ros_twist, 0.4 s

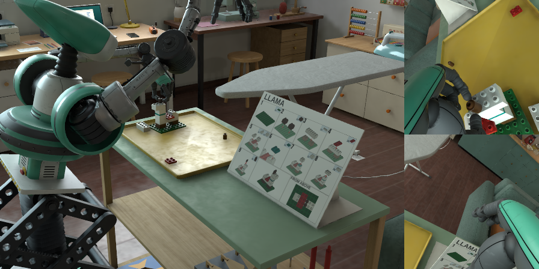R 600 -131 1264, -1 1 -100, 100 -9 -1, 96, tips 15 -12 123, 21 106 124, 4 106 125, -13 107 122, -28 104 102. L 563 270 877, 4 -3 -100, -21 98 -4, 13, tips 19 -26 107, 18 -65 108, 6 -44 65, -10 -42 57, -22 -41 52. Base. Camera -352 -1435 1536, 50 77 -38, 84 -54 0

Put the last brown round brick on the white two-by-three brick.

right_twist: {linear: {x: 0.000, y: 0.000, z: 0.000}, angular: {x: 0.00, y: 0.00, z: 0.00}}
right_gripper: {position: 0.096}
right_thumb: {thumb_x: 0.000, thumb_y: 0.000, thumb_z: 0.000}
right_index: {index_x: 0.000, index_y: 0.000, index_z: 0.000}
right_middle: {middle_x: 0.000, middle_y: 0.000, middle_z: 0.000}
right_ring: {ring_x: 0.000, ring_y: 0.000, ring_z: 0.000}
right_little: {little_x: 0.000, little_y: 0.000, little_z: 0.000}
left_twist: {linear: {x: -0.001, y: -0.002, z: 0.028}, angular: {x: 0.00, y: 0.00, z: 0.02}}
left_gripper: {position: 0.014}
left_thumb: {thumb_x: -0.001, thumb_y: -0.002, thumb_z: 0.000}
left_index: {index_x: 0.000, index_y: 0.000, index_z: 0.000}
left_middle: {middle_x: 0.000, middle_y: -0.001, middle_z: 0.012}
left_ring: {ring_x: 0.000, ring_y: 0.006, ring_z: 0.012}
left_little: {little_x: -0.001, little_y: 0.001, little_z: 0.006}
cmd_vel: {linear: {x: 0.000, y: 0.000}, angular: {z: 0.000}}
